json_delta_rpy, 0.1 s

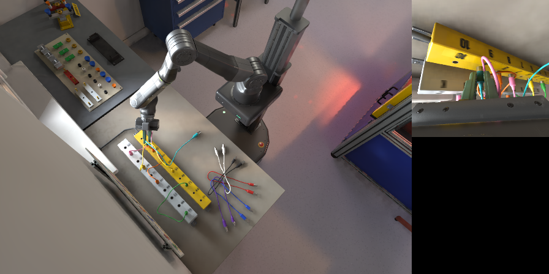R 624 -175 58, 55 45 -71, -63 77 0, 13. Base. Camera 808 355 1302, -31 -25 -92, -71 71 5

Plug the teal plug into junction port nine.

{"arm": {"grip": 0.25}}
